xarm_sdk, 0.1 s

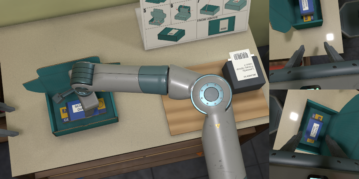R 641 81 136, 6 14 -99, 97 21 9, 88. L 625 325 130, 1 -34 -94, -100 -2 0, 75. Base. Camera 255 -6 1324, 31 -7 -95, -22 -97 0
right.set_servo_cartesian([641.3, 81.4, 135.7, 174.7, -6.9, 102.5])
right.set_gripper_position(584)
left.set_servo_cartesian([625.1, 325.0, 129.5, -179.7, -20.0, -89.2])
left.set_gripper_position(496)
base.move(0.0, 0.0, 0.0)

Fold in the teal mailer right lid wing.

right.set_servo_cartesian([638.3, 54.1, 172.9, 162.5, -16.7, 123.7])
left.set_servo_cartesian([625.4, 324.4, 129.5, -179.7, -19.8, -89.1])
base.move(-0.1, 0.0, 0.0)
